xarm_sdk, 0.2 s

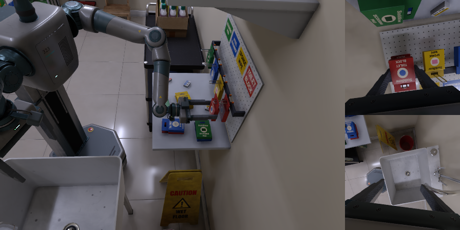R 387 -462 406, 0 0 -100, 0 -100 0, 128. L 851 70 197, 94 34 0, -34 94 0, 78. Base. Camera 803 -638 974, -13 61 -78, 96 28 7
right.set_servo_cartesian([387.1, -462.4, 406.0, -179.9, 0.1, 0.0])
right.set_gripper_position(850)
left.set_servo_cartesian([851.3, 70.3, 197.0, 46.0, 89.7, 66.1])
left.set_gripper_position(518)
base.move(0.0, 0.0, 0.0)

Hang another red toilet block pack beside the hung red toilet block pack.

right.set_servo_cartesian([386.8, -462.9, 405.6, -179.8, 0.1, 0.0])
left.set_servo_cartesian([875.4, 78.8, 195.6, 46.1, 89.6, 66.0])
left.set_gripper_position(501)
